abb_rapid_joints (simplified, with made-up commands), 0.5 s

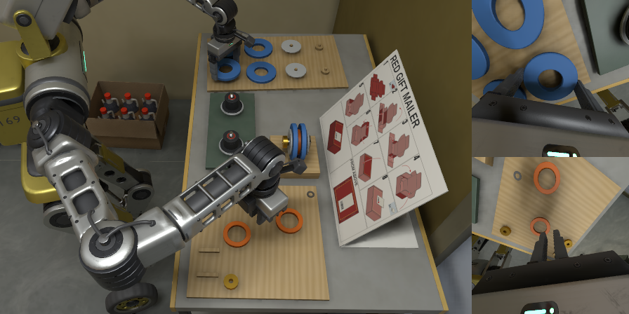R joints 116 77 -112 102 -84 92 2, 401 -407 142, 0 0 -100, 39 -92 0, 14. L joints 96 36 -111 87 -84 73 -8, 497 187 40, 0 1 -100, -84 -54 -1, 97. Torso joints 416. Base. Camera 234 -788 909, 17 57 -80, 96 -29 0
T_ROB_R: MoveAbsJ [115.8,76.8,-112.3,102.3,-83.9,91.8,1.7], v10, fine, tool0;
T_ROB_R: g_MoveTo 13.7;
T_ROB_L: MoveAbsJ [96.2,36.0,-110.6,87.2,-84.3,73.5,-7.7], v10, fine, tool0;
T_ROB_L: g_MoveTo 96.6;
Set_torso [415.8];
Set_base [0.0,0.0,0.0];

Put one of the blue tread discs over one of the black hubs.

T_ROB_R: MoveAbsJ [115.8,76.8,-112.4,102.4,-84.0,91.7,1.7], v10, fine, tool0;
T_ROB_L: MoveAbsJ [102.8,25.7,-107.1,87.8,-78.1,79.4,2.1], v300, fine, tool0;
T_ROB_L: g_MoveTo 90.7;
